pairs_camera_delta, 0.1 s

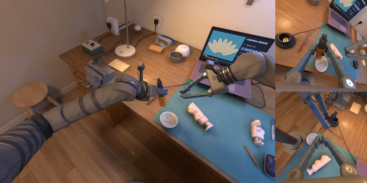R 203 10 604, -65 37 66, 0 -87 48, 5. L 111 -2 665, 61 4 79, 79 10 -61, 31. Camera 663, 0 -65 -76

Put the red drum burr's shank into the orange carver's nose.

R: position x=-20 y=-41 z=-2 rotation rx=-2.0 ry=-0.3 rz=+12.0 grip=-1 | L: position x=+0 y=+0 z=+0 grip=-30
